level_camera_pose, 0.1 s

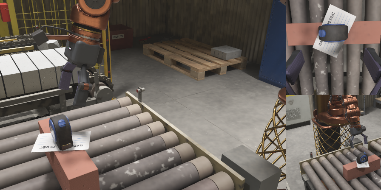R -163 280 576, -28 94 -18, -52 1 85, 96. Camera 1230, 0 43 90, 100 0 0
R459570394472594482448501585096

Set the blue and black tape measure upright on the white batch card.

R462565395473595482448501585096
